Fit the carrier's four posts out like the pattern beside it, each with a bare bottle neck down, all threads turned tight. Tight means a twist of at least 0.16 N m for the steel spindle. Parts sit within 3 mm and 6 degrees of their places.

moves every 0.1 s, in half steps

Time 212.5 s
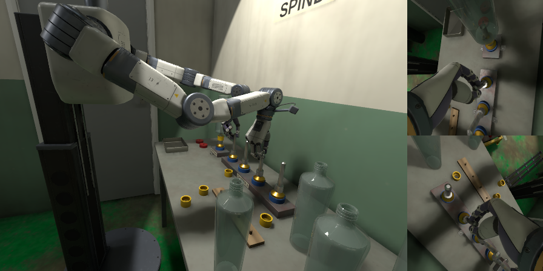C518 R562571420533590526429543444012t514534624i523558625m506564626r490543556l478542551e492526385 L543571475536591478578458454012t514465624i524441625m506437626r490457556l478458551e480502518

L500496500
hold
hold
R500496500502484498500t502511497i499496499m500492497 L498498498498484498500t499489497i499505498m500508497
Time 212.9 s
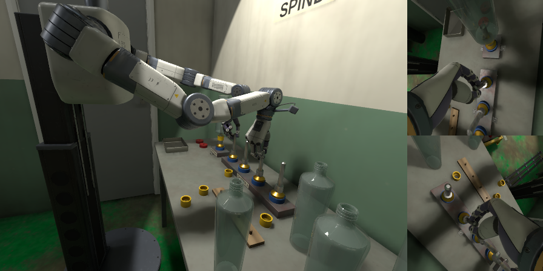C518 R562571420533590527429543443012t514534624i524558625m506563626r490543556l478542551e492526385 L543571475536591478578458454011t514465624i524440625m506437626r490457556l478458551e480502518

R500496500502464498500t500503499i500499499m500498499 L498498498498464498500t500497499i500502499m500503499
R502496498502434498500t500499500i500501500m500501500 L496498496500434498500t500501500i500499500m500499500
R504496496502410498500t499496500i500503500m500504500 L498498492500410498500t501503500i500496500m500497500e500506494
R508498496500388498500t499495500i499503500m500505500e511490448 L498498490500390498500t502506500i500494501m500495500
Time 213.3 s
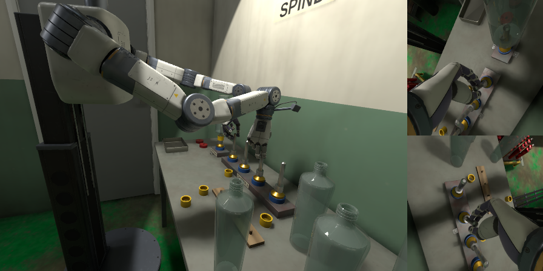C518 R562570420522590538454544422015t515533624i524561626m506565626r490543556l478542551e493527381 L543570475542590493589457485015t513467625i524439625m507435626r490457556l478458551e481504517

R508500498500376500500e525466426 L500500492500378498500t502506499i500494500m500497499r500502504l500501501
R508502498500370500500m500501500e529456425 L502500492500372500500t501504500i500495500m500500499r500501504l501502505
R508502498500370502500m500499500 L504502494500370500500i500499500r500502507l500501504
R506502502500370502500t500499500i500502500m500498500r500499502l500499501 L504500494500372500500l501501506
